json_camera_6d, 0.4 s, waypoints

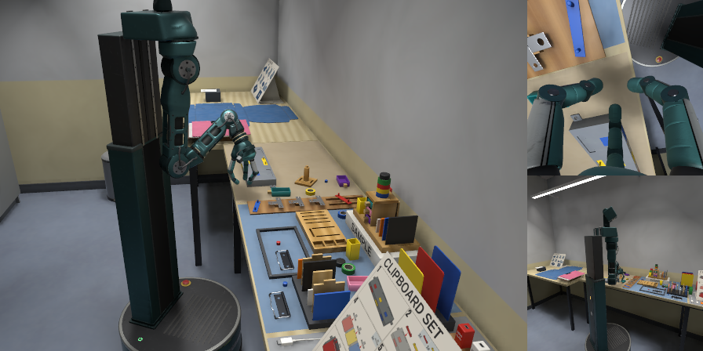R -77 16 1671, -1 92 40, -80 -25 55, 37, tips 0 -27 152, 23 14 153, -23 13 152. Base. Camera 1569, 1 -92 -40
{"arm": {"position": [-0.077, 0.016, 1.671], "rotation": [-0.604, 0.316, -0.732, -0.797, -0.248, 0.550], "gripper": 0.037, "thumb": [0.000, -0.027, 0.152], "index": [0.023, 0.014, 0.153], "middle": [-0.023, 0.013, 0.152]}, "base": [0.000, 0.000, 0.000]}

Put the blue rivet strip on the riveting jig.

{"arm": {"position": [-0.077, 0.016, 1.671], "rotation": [-0.604, 0.316, -0.732, -0.797, -0.247, 0.551], "gripper": 0.037, "thumb": [0.000, -0.027, 0.152], "index": [0.023, 0.013, 0.152], "middle": [-0.023, 0.013, 0.152]}, "base": [0.000, 0.000, -0.176]}
